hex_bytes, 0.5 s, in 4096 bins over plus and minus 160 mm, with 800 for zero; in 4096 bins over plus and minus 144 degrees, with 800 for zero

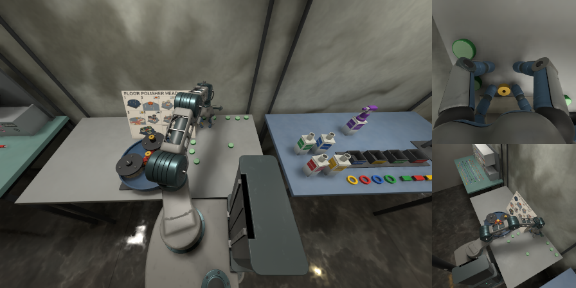R -72 724 757, -5 100 0, -69 -4 -73, 57, tips 0 -38 157, 38 0 157, 0 38 157, -38 0 157. Base. Head -90 52. Camera 744, 0 79 62, 100 0 0

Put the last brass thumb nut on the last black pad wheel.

7B28577FC7EC7EB801A25800800800800800800800800800800800800800800800800800
